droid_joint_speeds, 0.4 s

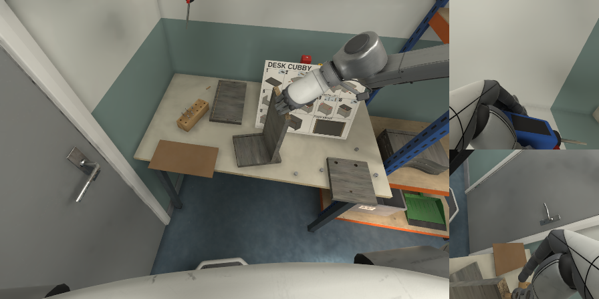R joints 86 77 -115 105 -24 32 49, 564 -234 1108, 41 16 -90, -40 92 -2, 3, tips 16 36 134, 17 64 135, 7 47 80, -11 44 71. L joints 126 19 -120 51 -94 64 -142, 805 16 1384, 28 60 -75, -96 21 -19, 35, tips 14 -24 133, 23 -75 136, 5 -76 137, -13 -68 132. Torso joints 885. Base. Head -5 56. Camera 123 -8 1572, 56 -5 -83, -9 -100 0

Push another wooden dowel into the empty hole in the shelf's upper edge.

[-0.03, -0.02, 0.01, -0.02, 0.01, 0.00, -0.02, 0.97, 0.000, 0.000, 0.000, 0.000, 0.000, 0.000, 0.000, 0.000, 0.000, 0.000, 0.000, 0.000, -0.01, -0.01, 0.00, -0.03, 0.00, 0.00, -0.02, 0.81, 0.000, 0.000, 0.000, 0.000, 0.000, 0.000, 0.000, 0.000, 0.000, 0.000, 0.000, 0.000, -0.002, 0.000, 0.000, 0.000, 0.00, 0.00]
